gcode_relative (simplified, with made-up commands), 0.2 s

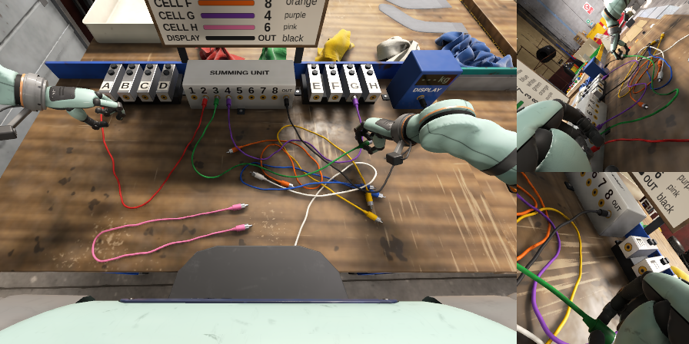R 430 -268 54, -1 -1 -100, 91 43 -1, 2, tips 14 28 91, 15 48 93, 6 37 53. L 431 320 143, 9 -28 -96, -28 91 -29, 14, tips 14 -21 91, 15 -58 92, 6 -37 62. Base. Head 0 57. Camera 109 0 529, 46 0 -89, 0 -100 0

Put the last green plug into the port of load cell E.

T1 G91 G1 X13.3 Y19.3 Z4.5 A0.3 B0.1 C12.9 S0.0
T2 G91 G1 X0.0 Y0.0 Z0.0 A0.0 B0.0 C0.0 S14.2
